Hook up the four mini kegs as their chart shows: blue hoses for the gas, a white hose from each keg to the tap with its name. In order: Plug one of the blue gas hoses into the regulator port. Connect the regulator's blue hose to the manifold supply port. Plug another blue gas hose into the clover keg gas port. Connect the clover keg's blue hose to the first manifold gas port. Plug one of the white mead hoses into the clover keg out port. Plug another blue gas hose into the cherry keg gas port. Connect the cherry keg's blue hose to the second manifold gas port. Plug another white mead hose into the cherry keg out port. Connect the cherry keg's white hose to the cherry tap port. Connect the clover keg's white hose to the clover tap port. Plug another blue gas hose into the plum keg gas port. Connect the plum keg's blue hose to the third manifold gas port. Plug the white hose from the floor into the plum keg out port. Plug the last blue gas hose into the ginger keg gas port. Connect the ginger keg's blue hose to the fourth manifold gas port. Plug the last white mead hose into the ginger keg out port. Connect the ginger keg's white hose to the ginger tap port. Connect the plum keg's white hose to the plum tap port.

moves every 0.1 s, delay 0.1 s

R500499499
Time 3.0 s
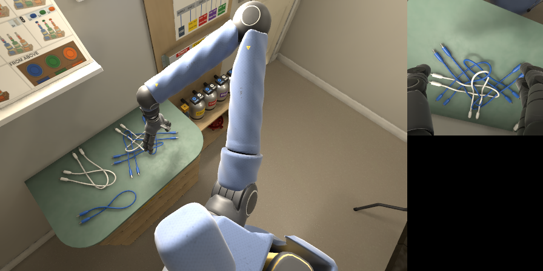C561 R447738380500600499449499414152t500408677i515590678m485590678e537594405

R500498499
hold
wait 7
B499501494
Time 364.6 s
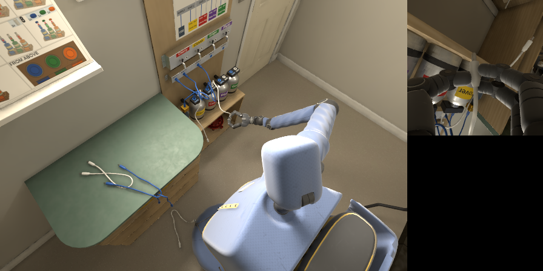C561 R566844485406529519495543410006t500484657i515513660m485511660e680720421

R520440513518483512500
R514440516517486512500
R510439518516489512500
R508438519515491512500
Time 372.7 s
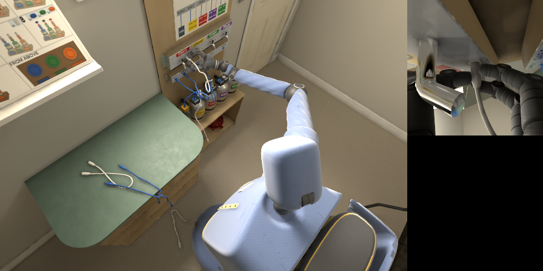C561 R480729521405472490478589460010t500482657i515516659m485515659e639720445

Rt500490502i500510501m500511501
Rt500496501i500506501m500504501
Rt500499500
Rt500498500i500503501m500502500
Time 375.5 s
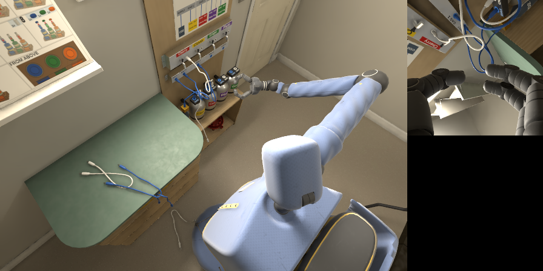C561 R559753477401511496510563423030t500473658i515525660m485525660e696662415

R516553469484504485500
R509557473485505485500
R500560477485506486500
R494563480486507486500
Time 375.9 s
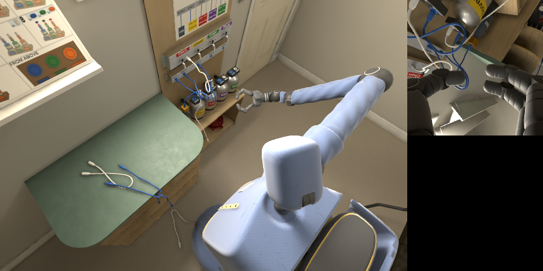C561 R563778466405530499514542410030t500473658i515525660m485525660e695661415

R491565481487508486500
R490565481487509487500
R490565482487510487500
R490565483488510487500
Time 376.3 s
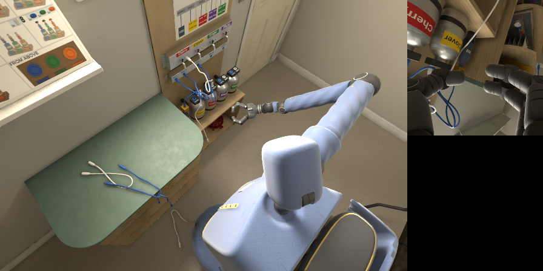C561 R560806459411546503508522403030t500473658i515525660m485525660e693676419

R489564484488511487500
R488562487489511487500
R487555492490511488500
R488547497492510490500e486538507
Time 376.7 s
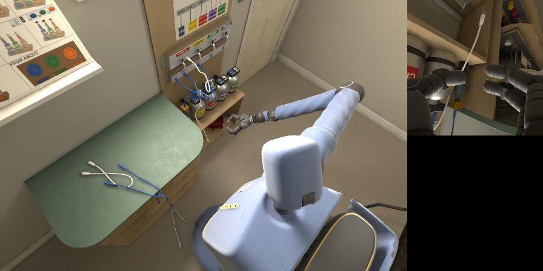C561 R555833454421561507495505400030t500473658i515525660m485525660e689694422

R490533499494508492500
R493520500497505495500
R497509499499502497500
hold
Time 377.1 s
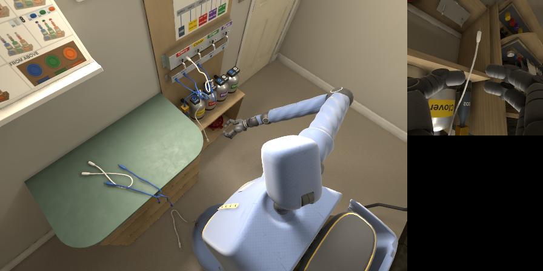C561 R552844454427567509488500401030t500473658i515525660m485525660e685703423

R500498499500500499500
hold
R499499499
R496505499500502499500
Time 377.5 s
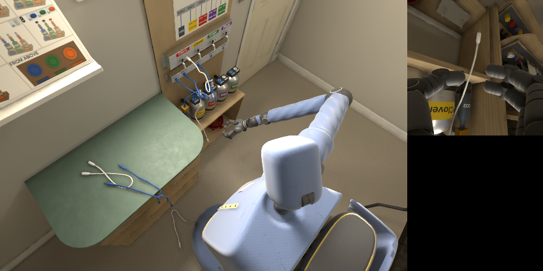C561 R552844454427568509488500401030t500473658i515525660m485525660e685703423

R491514498500504499500
R482528497499507498500
R475539496499510497500
R471547495499512496500
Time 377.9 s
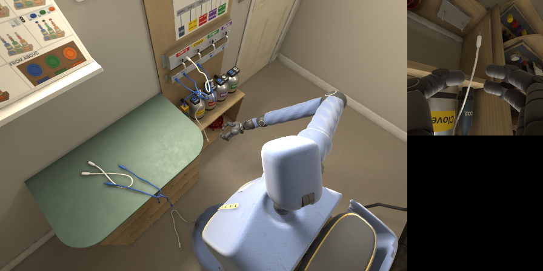C561 R547852454429569513481499402030t500473658i515525660m485525660e682709424

R469550494499513496500
R470548495499513496500
R472544496499512496500
R479533497500509496500
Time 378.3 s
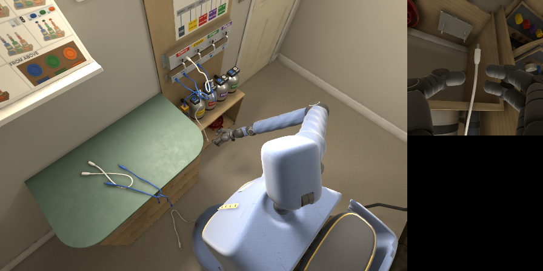C561 R533875452437574524462498407030t500473658i515525660m485525660e669737422

R486521497500507497500
R494509499
hold
hold
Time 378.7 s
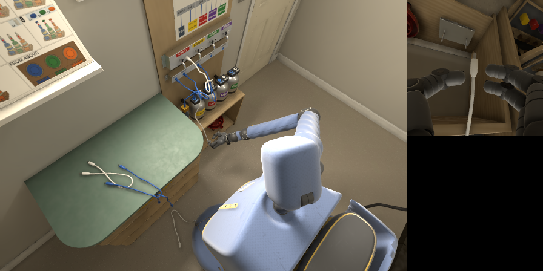C561 R530881452440575528457499410030t500473658i515525660m485525660e665743421

R499498499
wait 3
R500499500
hold
hold
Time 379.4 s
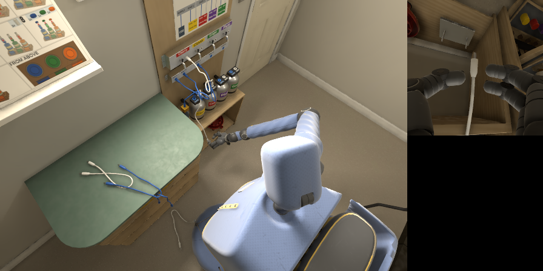C561 R530881452440575528457499410030t500473658i515525660m485525660e664744421

hold
R497501501t500501500i500499500m500499500e495501503
R494504503t500503499i500497499m500497499
R489507505t500501500i500499500m500499500
R487510506
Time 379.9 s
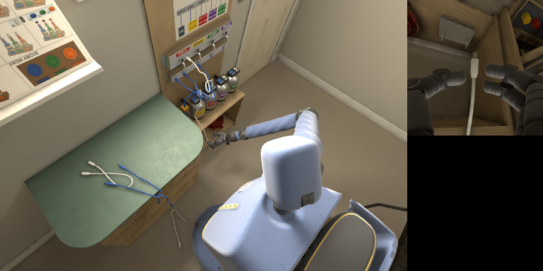C561 R527884453440575528457499410027t500475658i515524660m485524660e662745421

R486511507
R487511507500500500500
R490508506
R492505504
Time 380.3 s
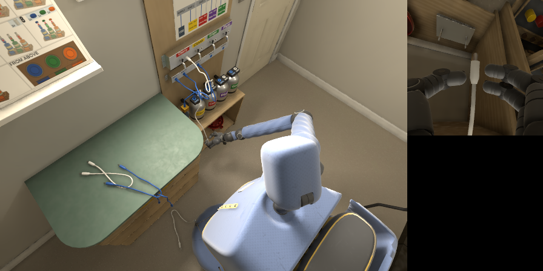C561 R522888456440575527457498410027t500474658i515524660m485524660e656751421

R496502502
Rt500503500i500496500m500496500
Rt500504500i500495500m500495500
Rt500504500i500495500m500495500
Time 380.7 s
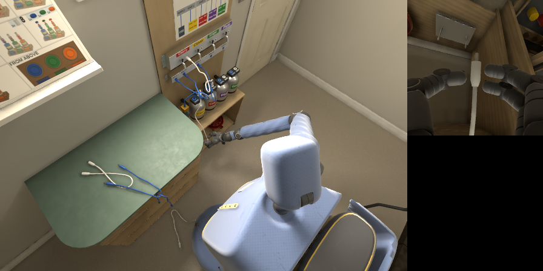C561 R521889457440575527457498410022t500476658i515521660m485521660e655752421

Rt500504500i500495500m500495500
Rt500503500i500495500m500495500
Rt500503500i500495500m500495500
Rt500504500i500495500m500495500
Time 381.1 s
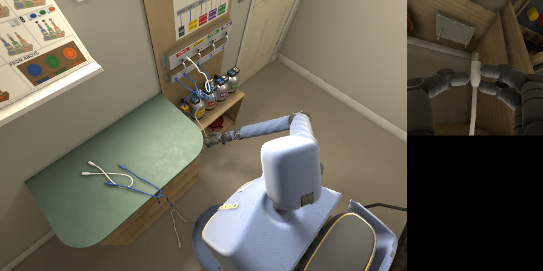C561 R521889457440575527457498410013t500480659i515515660m485515660e655752421

Rt500504500i500495500m500495500
Rt500499500i500500499m500495500
Rt500505496i500495497m500496497
Rt500512492i500490494m500491494
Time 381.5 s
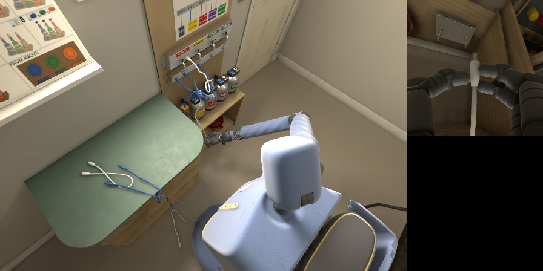C561 R521889457440575527457498410009t500481659i515514660m485512660e655752421

Rt500515491i500488494m500490494
Rt500515492i500487494m500489494
hold
Rt500513493i500488494m500490495
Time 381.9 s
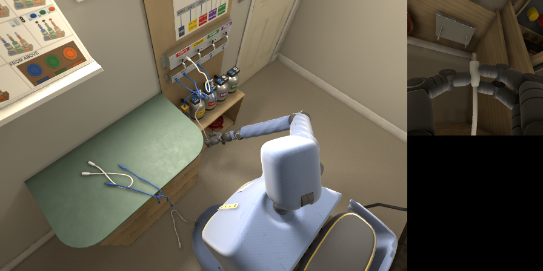C561 R521889457440575527457498410007t500483658i515514660m485512660e655752421

hold
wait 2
R504496497
R508492495
R515487492
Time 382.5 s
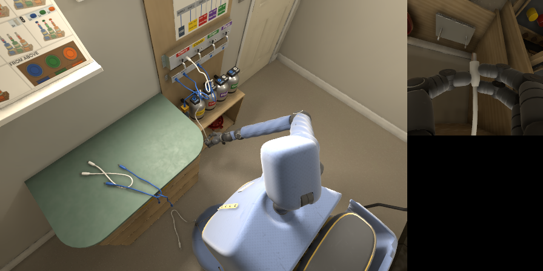C561 R522888456440575527457498410007t500483658i515514660m485512660e657750421

R521481490500499501500
R525471491501497501500
R526462496502496502500
R526451503503493503500t500515492i500486493m500488494
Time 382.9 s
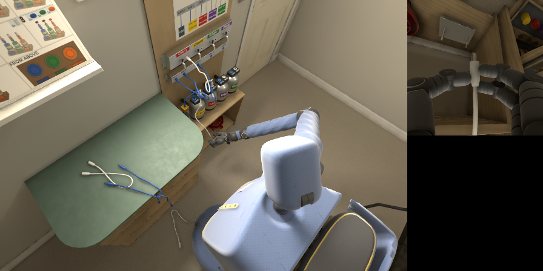C561 R532877453439574527459499409007t500483658i515514660m485512660e667739422

R525443508504491504500t500517491i500485492m500486493
R524437512505490505500t500517490i500484491m500486492
R524435513505489506500t500518489m500485492
R524434517506488507500i500483491
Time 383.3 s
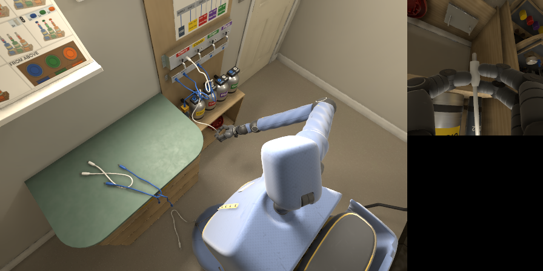C561 R542853457431569523471503404007t500484658i515514661m485512660e679717423

R523435519507487507500
R522436522508486508500
R521436526509485509500
R521436530511484511500
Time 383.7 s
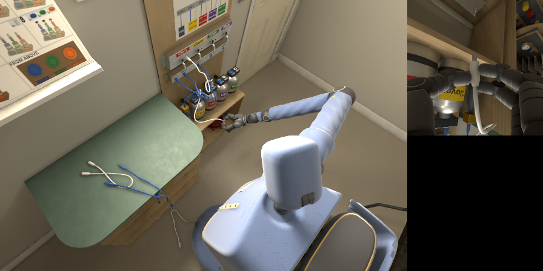C561 R550830465422560517487511401007t500484658i515514661m485512660e686699423

R521437530512485512500
R520437530512486512500
R519437530513486512500
R518437531515487513500
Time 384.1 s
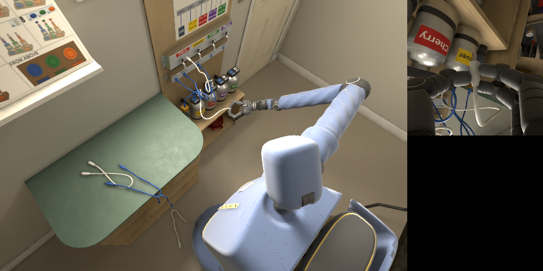C561 R559801479410544507506528404006t500484658i515513661m485512660e692679420

R515437531516488515500
R507438532518488517500
R498439533520488519500
R490440533523489521500
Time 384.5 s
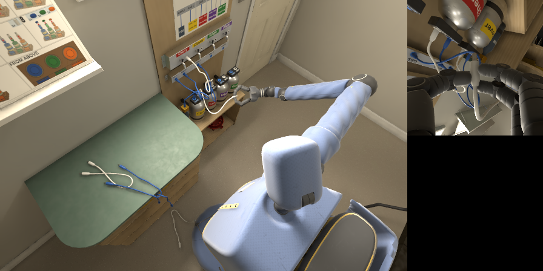C561 R562779490403526501513549414006t500484658i515513661m485512660e693674419

R485440533525491523500
R481440534526493524500
R479441534526496525500e473557518
R477444533525498524500e467561519
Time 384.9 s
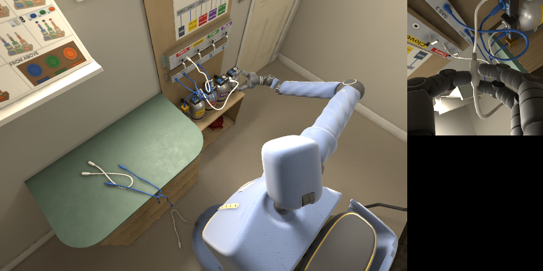C561 R556754504400496492502578437006t500484658i515513661m485512660e689687423

R472446534523499523500e460563521
R464458535517500519500
R455469535511501513500
R446480535506501508500
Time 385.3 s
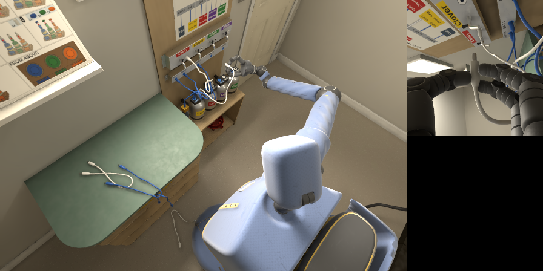C561 R541734519405471486478590461006t500484658i515513661m485512660e670711432

R443485535
R446491532
R454493529
R466495523
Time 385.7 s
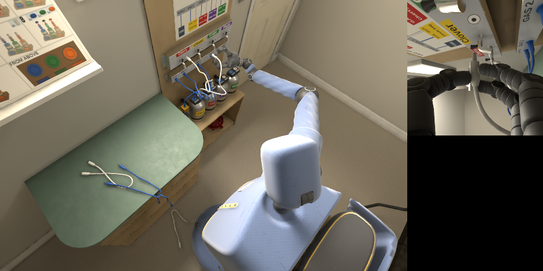C561 R520730533407467485475589463006t500484658i515514661m485512660e650721441

R476496518
R486497511
R492498506
R496498502
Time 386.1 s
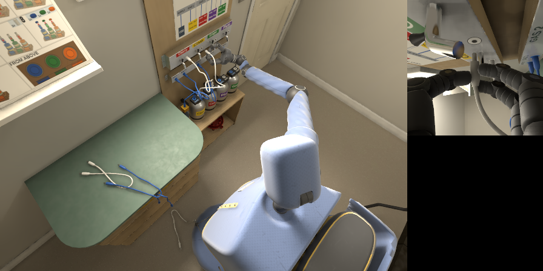C561 R513730538407467485475589463006t500484658i515514661m485512660e642722443

hold
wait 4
R500497498
hold
R501497498
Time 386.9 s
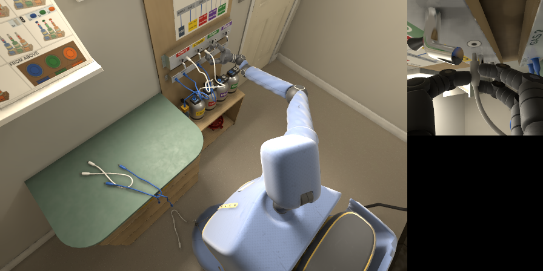C561 R512730539406468486475589463006t500484658i515514661m485512660e642722444

hold
Rt500517490i500484491m500486492
R499498498t500518489i500483490m500485491
R497498499
R496498501
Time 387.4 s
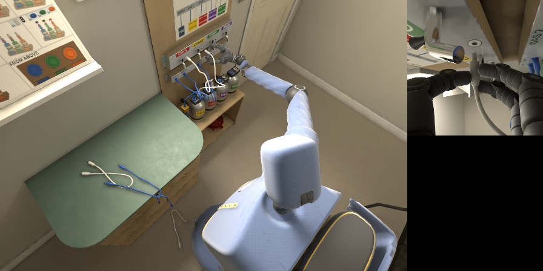C561 R512730539406468486475589463006t500484658i515514661m485512660e642722444

R495497502
R495497502
R495497502
R495497502
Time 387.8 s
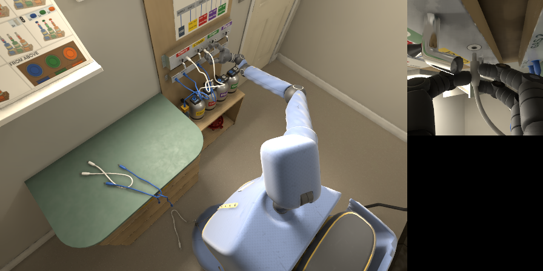C561 R510730540406468486475589463006t500484658i515514661m485512660e639723444

R496498502
R497498501
R497498501
R497497501
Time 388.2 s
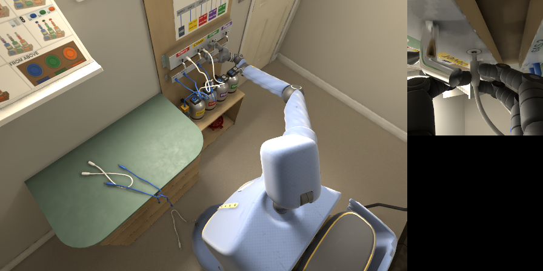C561 R509730542406468486475589463006t500484658i515514661m485512660e637723445

R497497501
R497497501t500517490i500484491m500486492
hold
Rt500518489i500483490m500485491
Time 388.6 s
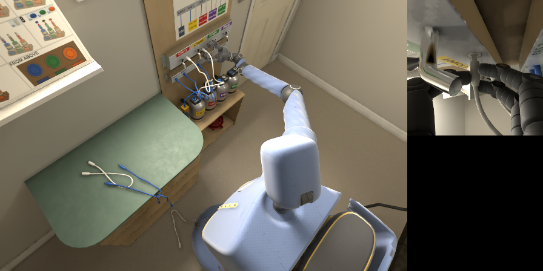C561 R508730542406468486475589463006t500484658i515514661m485512660e635723445

R499497499
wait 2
R497497500
R496497501
R495497502
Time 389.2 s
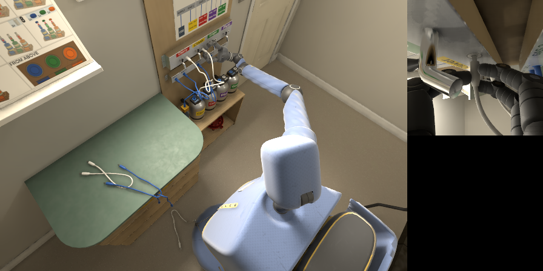C561 R508730543406468486475589463006t500484658i515514661m485512660e635723446

R494497502
R494497501
R493496502
R493497503
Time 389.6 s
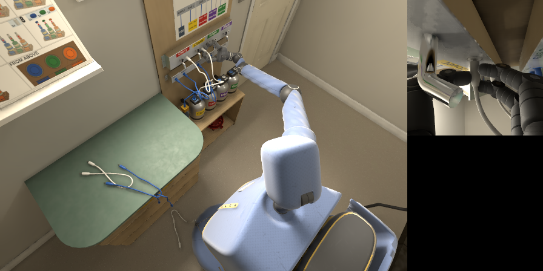C561 R506730544406468486475589463006t500484658i515514661m485512660e633724446

R493497504
R492497504
R493497503
hold
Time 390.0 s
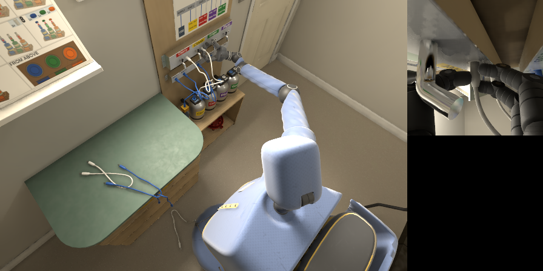C561 R505730545406468486475589463006t500484658i515514661m485512660e631724446

R494497503
hold
hold
R496497501
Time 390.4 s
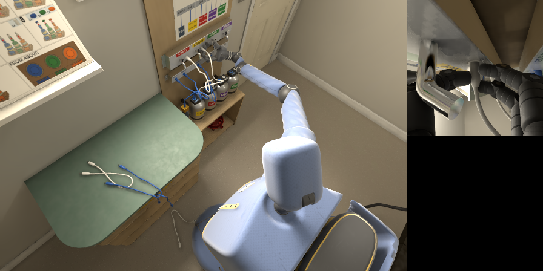C561 R505730545406468486475589463006t500484658i515514661m485512659e631724446

R498498500t500517490
Rt500511493i500489493m500492495
Rt500500499i500501497m500503499
Rt500492502i500509499m500511501
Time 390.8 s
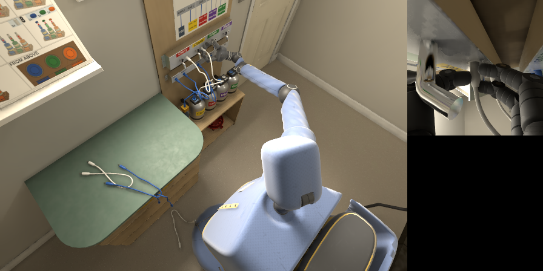C561 R505730545406468486475589463007t500484657i515514661m485512659e631724446

Rt500491503i500510500m500512501
R498497498t500491503i500509501m500510501
Rt500494501m500504500
Rt500496500i500505501
